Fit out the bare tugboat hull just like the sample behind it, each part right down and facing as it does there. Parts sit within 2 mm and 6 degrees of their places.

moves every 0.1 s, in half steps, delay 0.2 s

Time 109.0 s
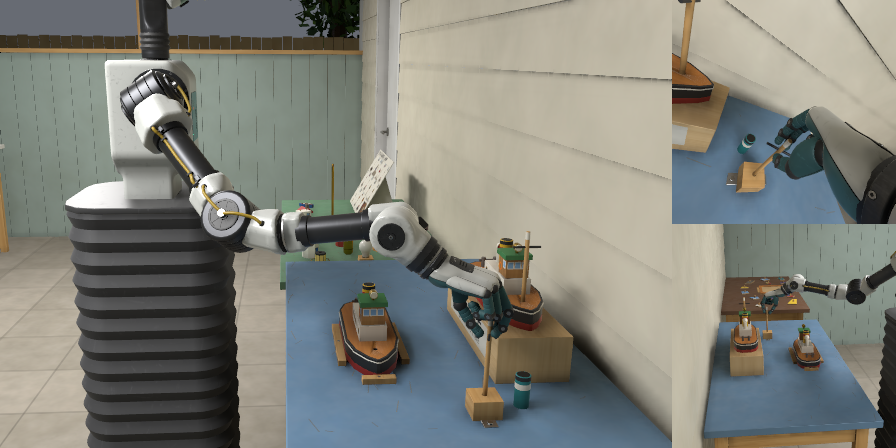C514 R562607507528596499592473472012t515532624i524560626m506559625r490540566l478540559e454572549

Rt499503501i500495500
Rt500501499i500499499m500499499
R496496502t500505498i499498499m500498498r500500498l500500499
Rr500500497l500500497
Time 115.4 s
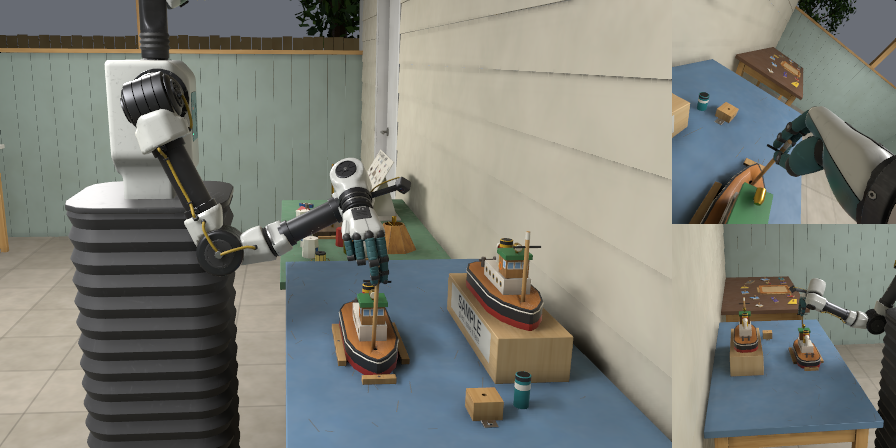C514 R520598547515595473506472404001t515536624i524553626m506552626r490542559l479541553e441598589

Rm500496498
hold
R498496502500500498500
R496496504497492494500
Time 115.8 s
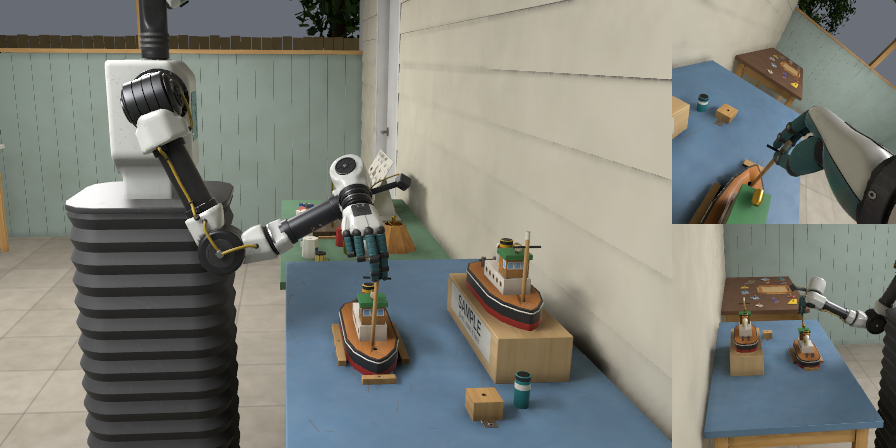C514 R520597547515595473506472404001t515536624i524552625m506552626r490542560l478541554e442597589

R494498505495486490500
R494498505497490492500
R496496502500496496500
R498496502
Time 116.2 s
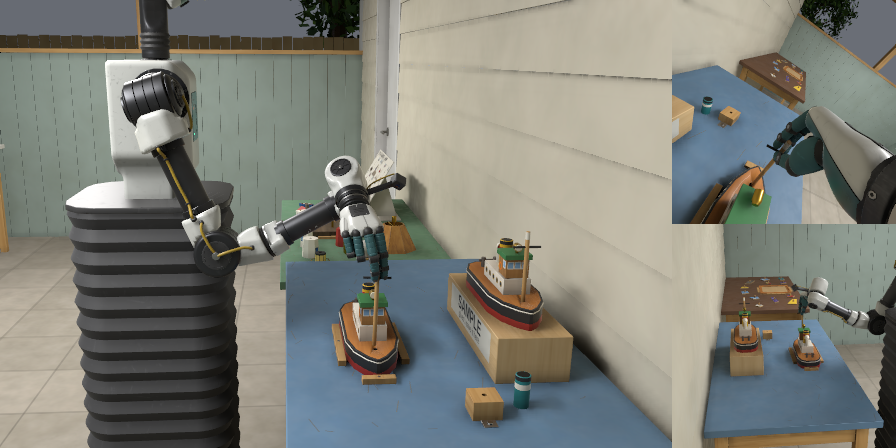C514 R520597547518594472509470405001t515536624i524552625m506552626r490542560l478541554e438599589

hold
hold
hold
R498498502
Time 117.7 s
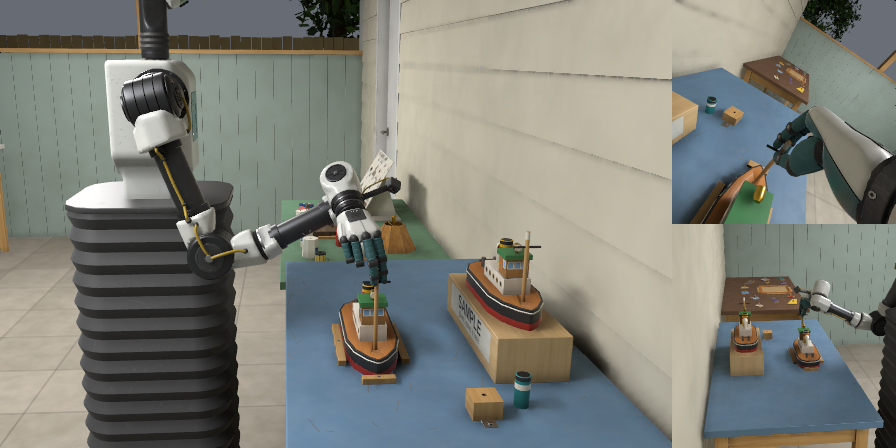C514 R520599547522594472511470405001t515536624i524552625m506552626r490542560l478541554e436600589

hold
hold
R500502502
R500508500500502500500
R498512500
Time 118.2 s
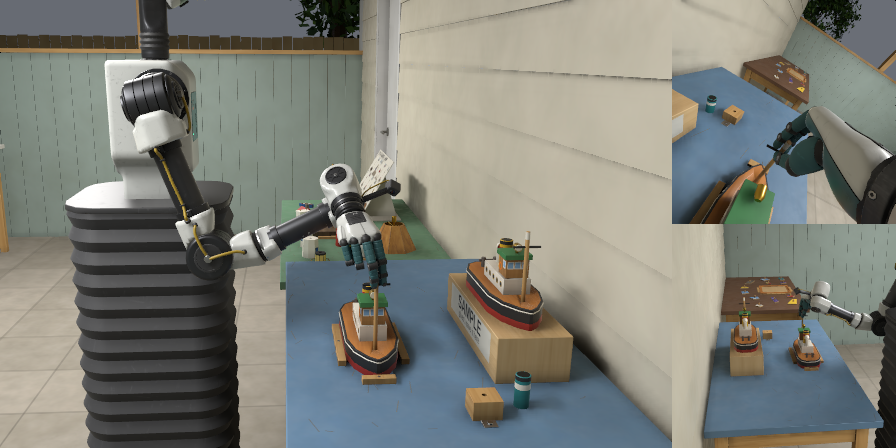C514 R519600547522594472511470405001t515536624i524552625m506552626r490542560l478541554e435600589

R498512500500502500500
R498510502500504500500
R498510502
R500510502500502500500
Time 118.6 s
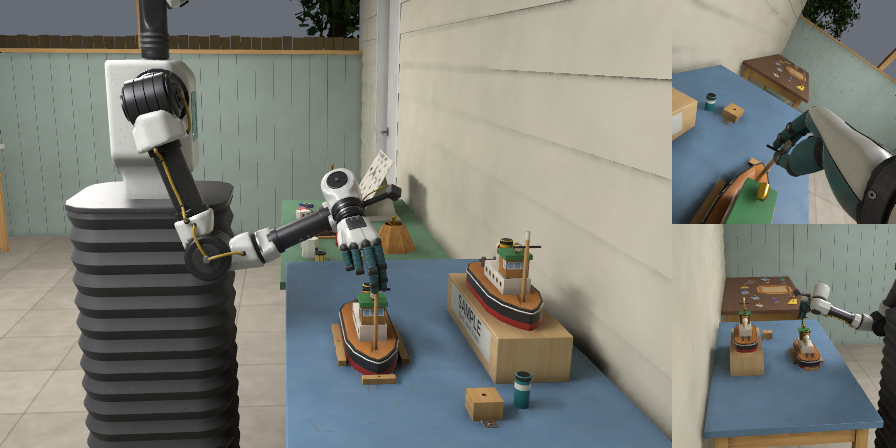C514 R520603547521594472510470405001t515536624i524552625m506552626r490542560l478541554e435600589

R500510502500502500500
R498504502
R498500502
hold
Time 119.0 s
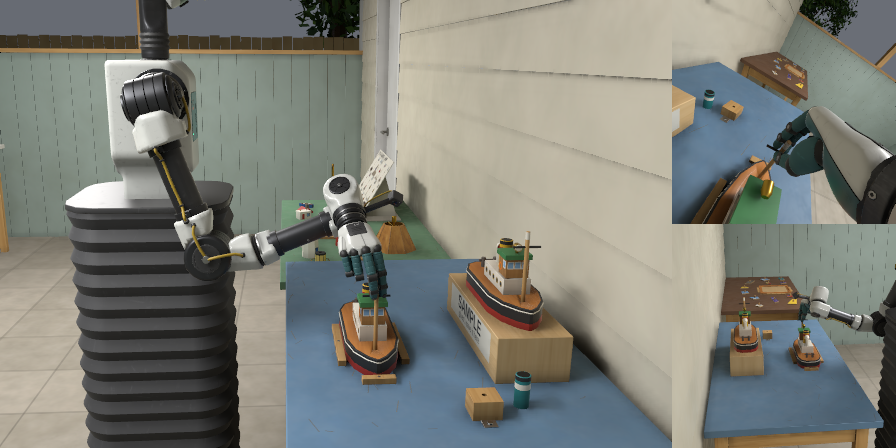C514 R520606547521594472508470405001t515536624i524552625m506552626r490542560l478541554e434600589

Rt499506499
Rt499504499m500497498
Rt500501500i500499500m500499500
Rt500498500i500501500m500501500
Rt500496500i500503500m500503500
Rt500495500i501507501m500505500
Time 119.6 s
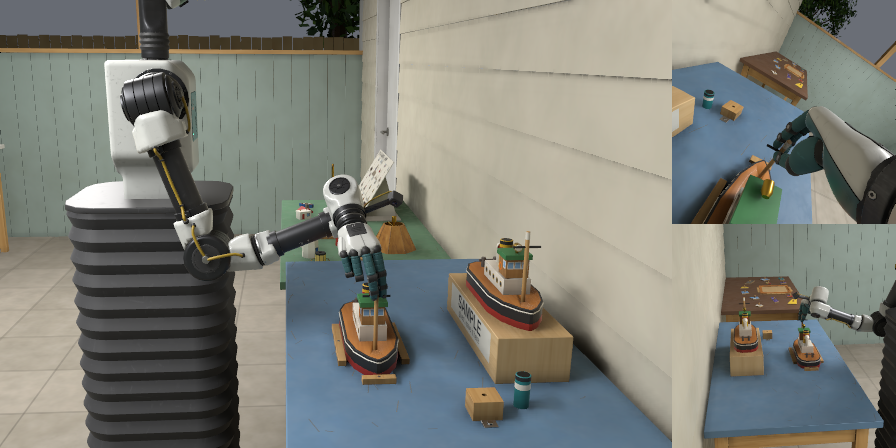C514 R520606547521594472507470405002t516536624i524552626m506553626r490542560l478541554e434600589

Rt500490499i500514500m500513499r500500502l500500502
Rt500495500i500510500m500510500r500498503
Rt500498500r500498504
Rl500500502
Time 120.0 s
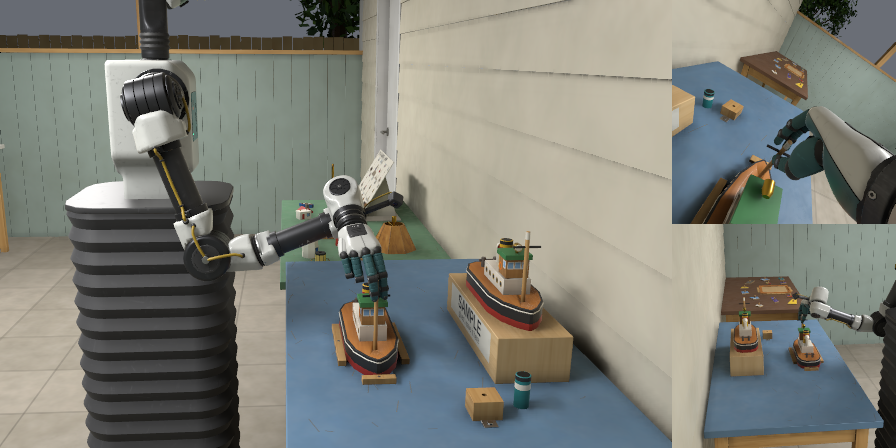C514 R520606547520594472507470405013t515530624i524559626m506558626r490542560l478541555e434600589

Rr500500502
Rr500500502
Rl501500501
Rr500500501
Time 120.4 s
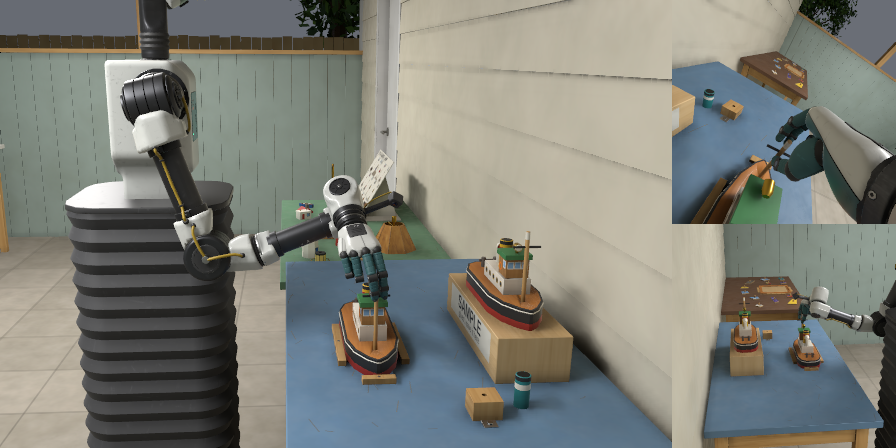C514 R520606547520594472508470405022t516528624i524565626m506565626r490540564l478540557e434600589

hold
Rl500499501
R498494502
R498474502
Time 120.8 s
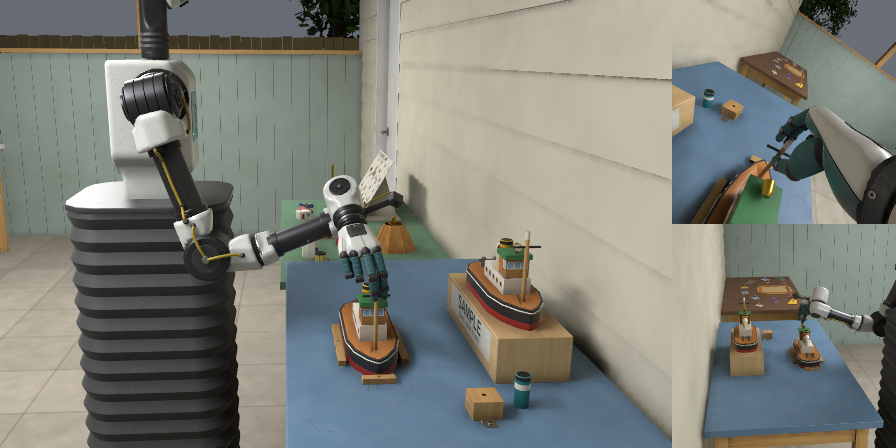C514 R520606547521594472508470405022t516528624i524565626m506565626r490540566l479540558e434600589

R496450502t499499500i500501500m500502500
R484438499
R465440495t500496500i500504500m500504500l501500501
R449456492
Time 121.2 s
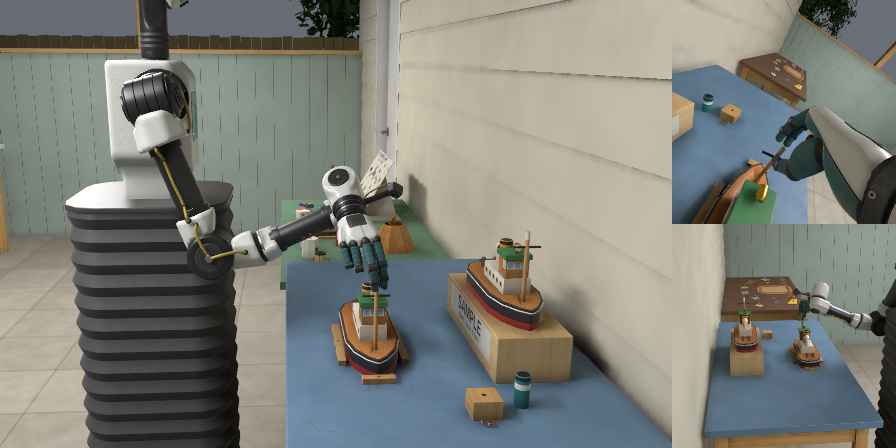C514 R519600547521594472508470405023t515528624i524565626m506566626r490540566l478539559e436600589

R439476491t500495500i500505500m500504500
R433486490t500496500i500504500m500504500
R433486490t500496500i500505500m500504500
R435486492t500496500i500504500m500504500
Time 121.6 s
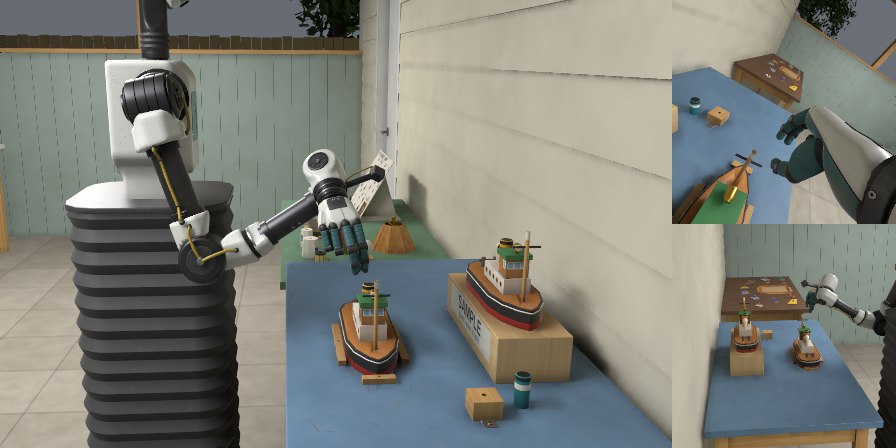C514 R508592545521594472508470405031t515524624i524570626m506570626r490540566l479539560e432600585

R437486491t500495500i500504500m500504500
R441488491i500504500m500504500
R449490492t500497500
R472492498
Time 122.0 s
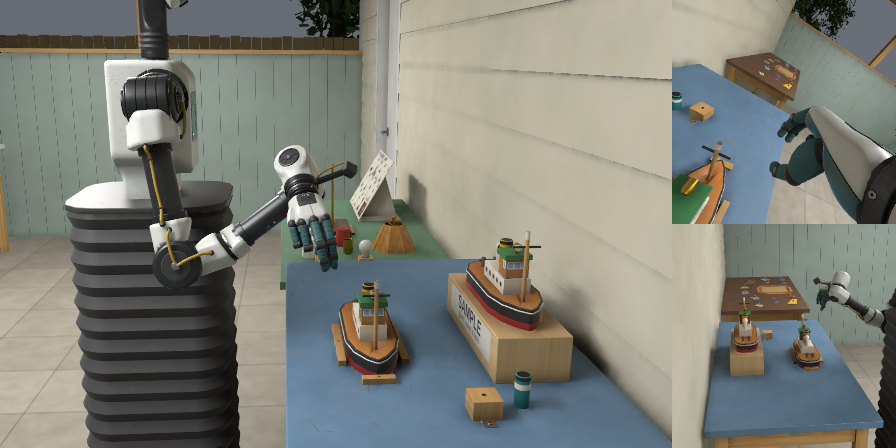C514 R496590542521594472508470405040t515519624i524575626m506574626r490540566l479539560e422602578

hold
hold
R502498504
R500498502
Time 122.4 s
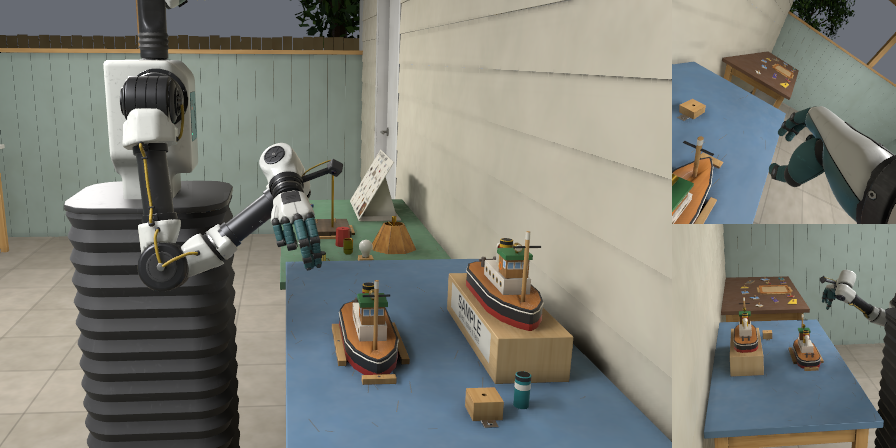C514 R489589541521594472508470405045t515517624i524577626m506577626r490540566l479539560e416602573

hold
hold
hold
hold
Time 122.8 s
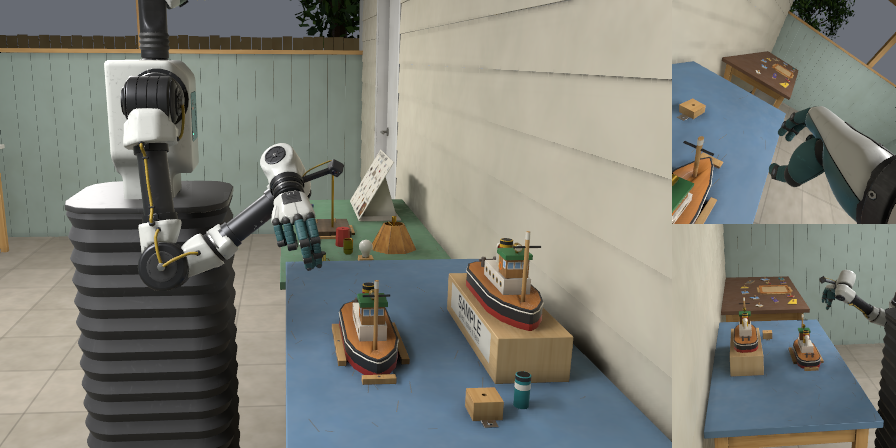C514 R489589541521594472507470405045t515517624i524577626m506577626r490540566l479539560e416601573

hold
hold
hold
hold
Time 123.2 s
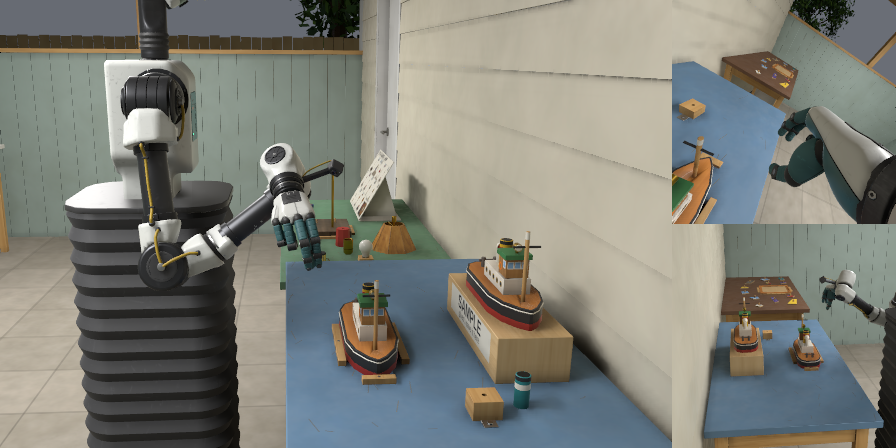C514 R489589541521594472508470405045t515517624i524577626m506577626r490540566l479539560e416601573

hold
hold
hold
hold
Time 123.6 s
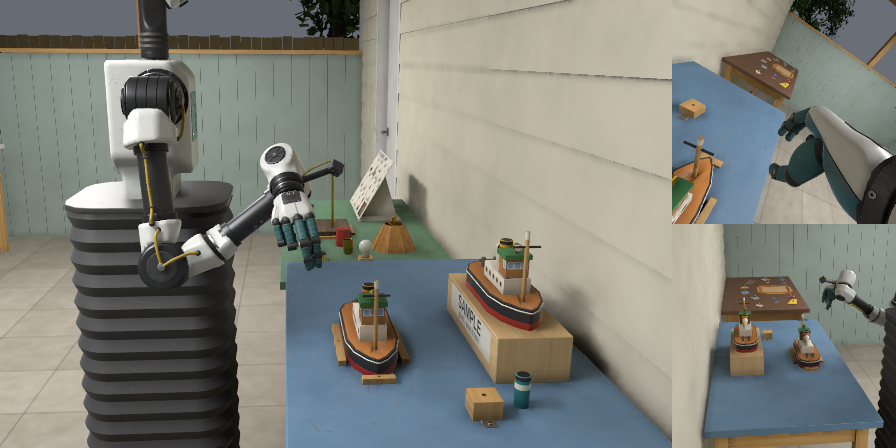C514 R489589541521594472508470405045t515517624i524577626m506577626r490540566l479539560e416601573

done
